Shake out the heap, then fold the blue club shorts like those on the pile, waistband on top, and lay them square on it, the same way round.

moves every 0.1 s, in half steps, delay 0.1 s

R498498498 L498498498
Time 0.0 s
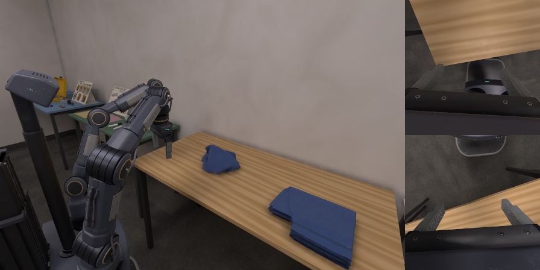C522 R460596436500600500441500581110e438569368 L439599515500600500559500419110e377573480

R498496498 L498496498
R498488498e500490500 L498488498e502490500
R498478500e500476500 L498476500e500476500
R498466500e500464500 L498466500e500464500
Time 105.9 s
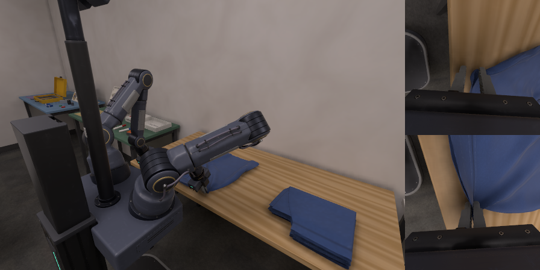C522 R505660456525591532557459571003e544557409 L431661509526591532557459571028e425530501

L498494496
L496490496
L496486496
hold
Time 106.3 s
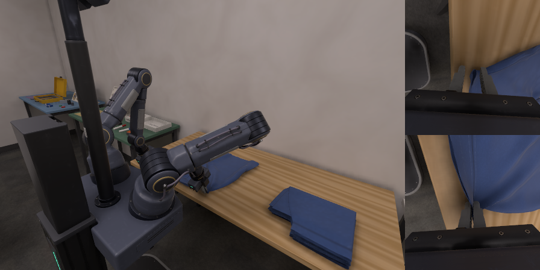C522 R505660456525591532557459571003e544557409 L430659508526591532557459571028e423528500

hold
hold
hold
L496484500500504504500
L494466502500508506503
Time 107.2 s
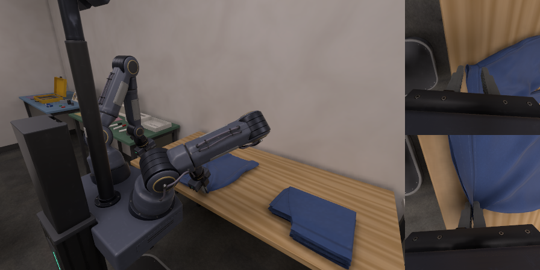C522 R505660456525591532557459571003e544557409 L429644510522593528570465562033e408511485

L512404503497534514500
L520404501497536514505
L528410499499534514500e423480442
L536412498499534512500e428492464
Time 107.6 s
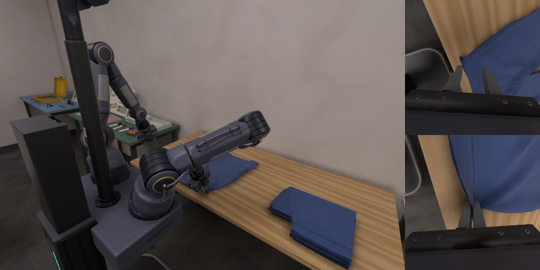C522 R506660456525591532557459571003e544557409 L433624510520596521586473543038e390503467

L540412498499534512500e443498481
L546412496499536514505e464500490
L552414493499536514500
L554418493497534512500
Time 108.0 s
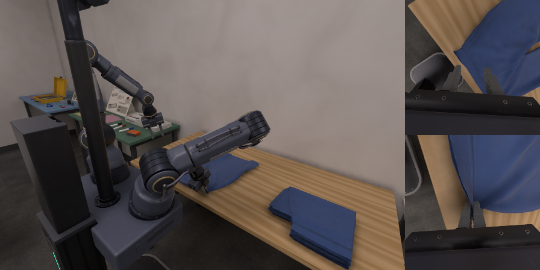C522 R506660456525591532557459571003e544557409 L442606509515598516597482519043e381502465

L557420491497534512500
L559420491499534512505
L560420493499536512500
L556420493497534512500
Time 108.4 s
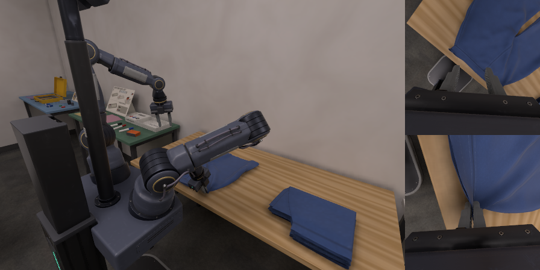C522 R506660456525591532557459571003e544557409 L454589508510599511599491494048e386502464

L556420495497534512500
L554418497499536512504
L550420498500536510500
L550418500498536508503
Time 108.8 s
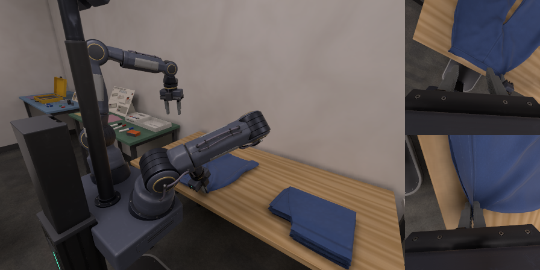C522 R506660456525591532557459571003e544557409 L466571507504600509595499469052e396502463

L550418502496536504500
L548420504498534502500
L544430504498532502500
L536442504498526502505
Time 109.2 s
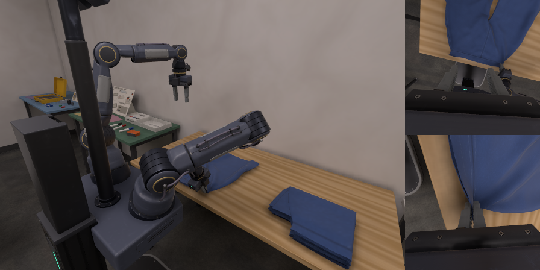C522 R506660456525591532557459571003e544557409 L476555508503600506584501446055e407504465

L528456503498520500500
L518470503500514500500
L508486500
hold
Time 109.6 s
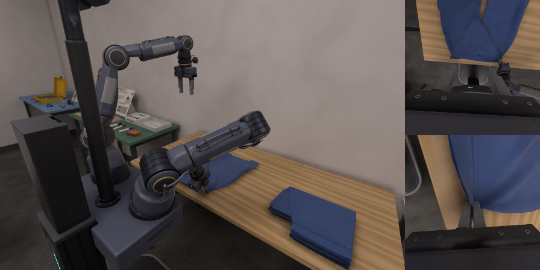C522 R506660456525591532557459571003e544557409 L481548508503600504578501437060e413506467

L498498500
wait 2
R496500500 B501500499
R490500504500498500500 B502499496
R486500507500496500500 B503498493
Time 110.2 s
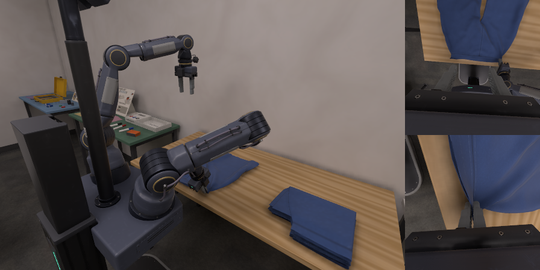C522 R505660456525591532557459571003e544557410 L481548508503600505578501437060e413506467

R482500509500496500500 B504497490
R477500511500494500500 B505496487
R471500513500494500500 B506495484
R467500514500492500500 B507495482
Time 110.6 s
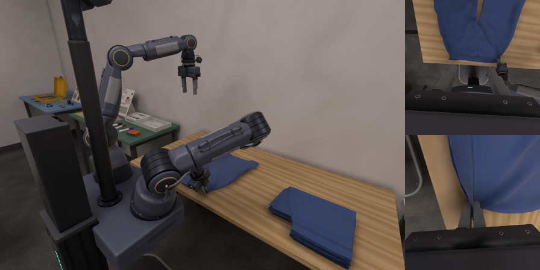C522 R505660456525591532557459571003e545558411 L487548507503600504576501435060e418506468

R465500516498492500500 B508494481
R463500518498492500500e490516536 B509494479
R461500518500490500500 B509493478
R459500520500490500500 B509493477
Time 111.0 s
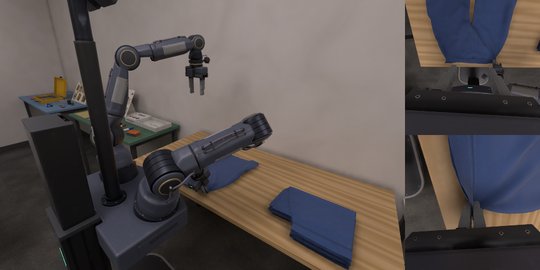C522 R505660456525591531557460571003e548561412 L497548504503600504572501431060e426506469

R457500520500490500500 B510493476
R459500520500492500500 B510493476
R459500520500490500500 B510493477
R461500518500490500500 B509493478
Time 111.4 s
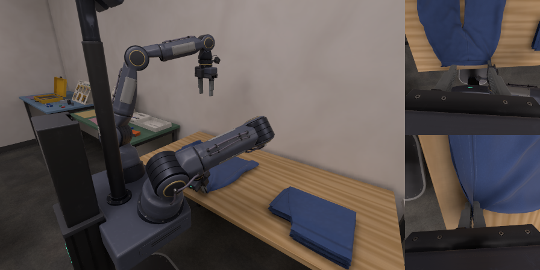C522 R505660456526591531557459571003e550563414 L508548500504600504567501426060e436506470

R465500518500492500500 B508494479
R465500516500494500500 B508494480
R469500515500494500500e493512526 B507495483
R473500513500494500500 B506496485
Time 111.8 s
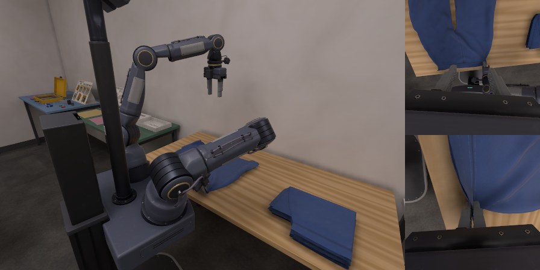C522 R505660456526591532557459571003e551564414 L518548495504600504562501422060e443506469

R477500511500494500500 B505496487
R484500507500496500500 B504497490
R488500505 B503498493
hold
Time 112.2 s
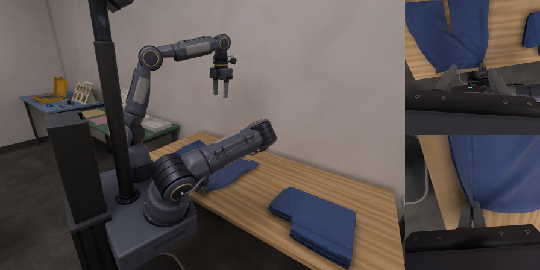C522 R506660456525591532557459571003e552565414 L524548492504600504560501420060e447506469

hold
hold
hold
hold
